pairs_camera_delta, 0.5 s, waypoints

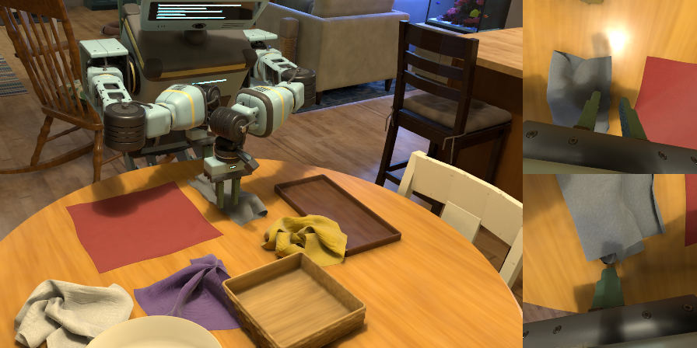R -158 -26 1529, 1 93 38, -86 20 -46, 0. L -86 67 1301, -5 89 46, -86 19 -47, 30. Base. Camera 717, 5 -88 -47

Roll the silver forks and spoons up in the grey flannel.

R: position x=-1 y=+2 z=+1 grip=+1 | L: position x=-5 y=+4 z=+2 rotation rx=+0.0 ry=+0.0 rz=+0.0 | base forward=+0 left=+0 turn_left=+0.0
